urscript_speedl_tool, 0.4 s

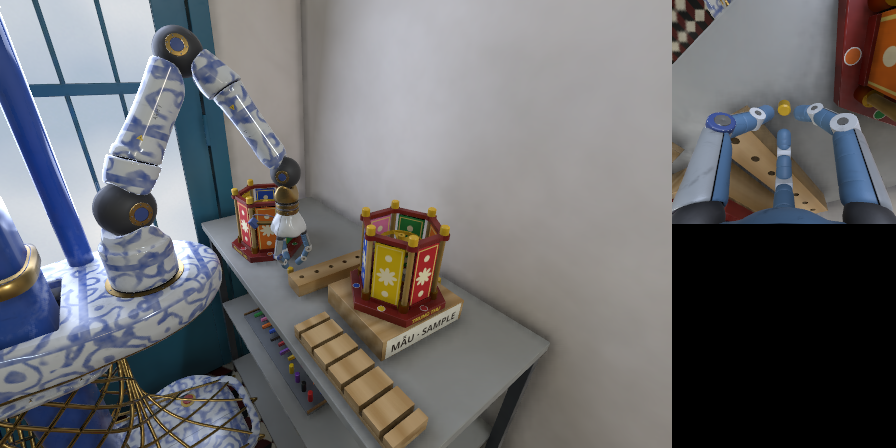R -117 498 751, 0 100 0, 47 0 89, 27, tips 0 -22 146, 19 11 146, -19 11 146. Base. Camera 542, 1 46 89, 100 -2 0

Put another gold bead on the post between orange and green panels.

speedl(in_tool([0.002, 0.001, 0.057, 0.00, 0.00, 0.00]), a=5)
rq_move(207)
set_thumb([0.000, 0.003, 0.000])
set_index([0.000, 0.000, 0.000])
set_middle([0.000, 0.000, 0.000])
set_base([0.000, 0.000, 0.000])
